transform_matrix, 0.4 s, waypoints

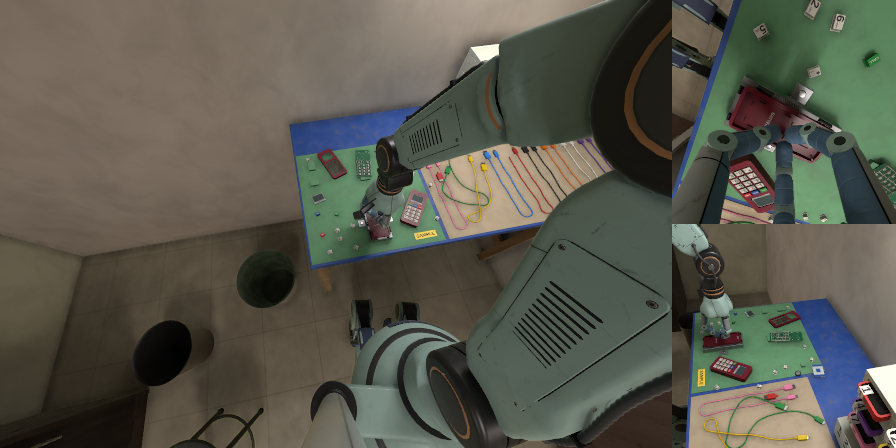R 324 107 45, 0 0 -100, 97 23 0, 7, tips 0 -13 145, 9 5 143, -10 6 143. Base. Camera 35 213 619, 41 2 -91, 5 -100 0
matrix: -0.231 0.973 -0.004 0.324 0.973 0.231 0.002 0.107 0.003 -0.003 -1.000 0.045; gripper: 0.007; thumb: 0.000 -0.013 0.145; index: 0.009 0.005 0.143; middle: -0.010 0.006 0.143
base: 0.000 0.000 0.000

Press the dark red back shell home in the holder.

matrix: -0.227 0.974 -0.002 0.324 0.974 0.227 -0.003 0.107 -0.003 -0.003 -1.000 0.027; gripper: 0.020; thumb: 0.000 -0.018 0.147; index: 0.015 0.008 0.147; middle: -0.015 0.009 0.147
